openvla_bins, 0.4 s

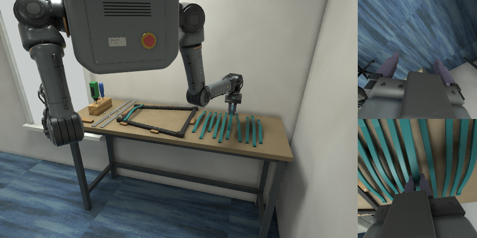R 327 -38 1386, 0 91 42, 96 11 -25, 16. L -551 66 1051, -1 91 42, 93 -16 34, 94. Base. Camera 641, 0 -91 -42

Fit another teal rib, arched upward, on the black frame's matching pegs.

55 117 151 128 128 128 1 128 128 128 128 128 128 255 128 128 128
